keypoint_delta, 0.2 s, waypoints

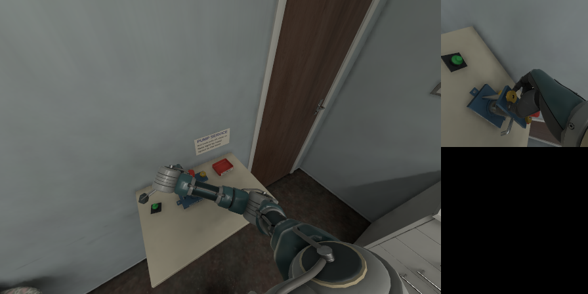R -187 569 404, 28 94 21, -57 -1 82, 11, tips 16 28 124, 16 66 125, 6 43 69, -10 40 61, -21 40 56. Base. Camera 1621, 0 65 76, 100 0 0

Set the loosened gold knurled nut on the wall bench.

R499498501494499508507499490t501514496i502485496m500500497r500500497l500500498 B500500500
